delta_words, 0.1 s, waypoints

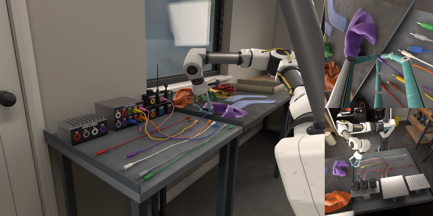R 235 315 1086, 36 84 41, -55 55 -63, 11, tips 0 -11 199, 12 6 199, -10 4 199. Base. Camera 357, 0 26 97, 100 0 0

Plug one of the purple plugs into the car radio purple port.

R down 4 tipaway 1 tipright 1 close 4t500501500i498500500m502500500 B500500500
